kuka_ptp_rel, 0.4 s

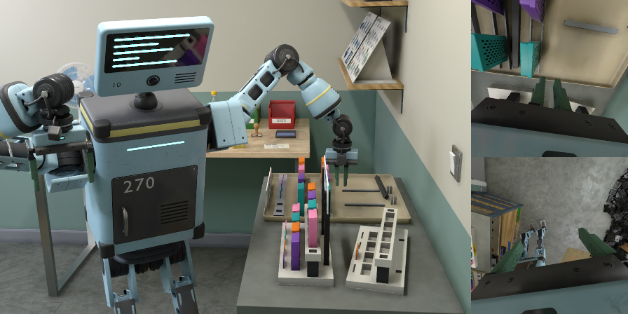R joints 134 56 -84 106 116 -115 56, 380 -299 410, 0 -1 -100, 0 -100 1, 110. L joints 34 135 -87 104 -38 38 -93, 54 694 139, 0 0 -100, 59 81 0, 17. Torso joints 491. Base. Camera 1707 -473 833, -87 40 -28, 42 91 -3

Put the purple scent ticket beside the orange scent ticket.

L: PTP_REL {A1 1.62, A2 1.52, A3 -2.49, A4 1.19, A5 -0.07, A6 -0.38, A7 -1.70}
